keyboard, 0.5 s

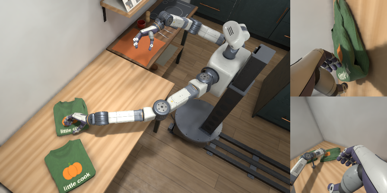R 43 805 892, -12 57 -81, -99 -13 6, 62, tips 15 8 124, 21 86 125, 4 85 125, -13 86 122, -28 88 109. L -347 1076 493, -65 62 -45, 61 7 -79, 42, tips 15 -18 124, 21 -75 125, 4 -75 125, -12 -77 122, -28 -79 109. Base. Camera 1917, 6 83 56, 100 -7 0

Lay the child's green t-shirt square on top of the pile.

L> a1 f6 x1
